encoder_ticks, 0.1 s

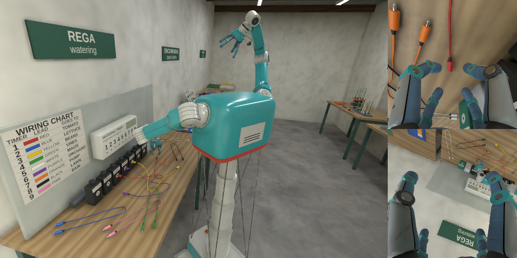R joints 132 64 -42 90 114 -115 -26, 288 -183 817, 57 28 -77, -26 95 15, 126, tips 0 -73 123, 72 0 123, 0 72 123, -72 0 123. L joints 49 36 -61 72 60 -63 -33, 542 211 69, 20 -14 -97, -22 96 -18, 49, tips 0 31 123, 31 0 123, 0 -31 123, -31 0 123. Torso joints 607. Base. Camera -656 778 777, 74 -57 -36, -59 -80 5
3549,2776,1574,3077,3347,736,1750,126,0,-73,123,72,0,123,0,72,123,-72,0,123,2607,2453,1355,2864,2732,1329,1670,49,0,31,123,31,0,123,0,-31,123,-31,0,123,607,0,0,2048

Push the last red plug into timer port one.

3550,2776,1574,3077,3347,736,1750,126,0,-73,123,72,0,123,0,72,123,-72,0,123,2607,2438,1351,2844,2725,1342,1664,50,0,32,123,31,0,123,0,-31,123,-32,0,123,607,0,0,2048
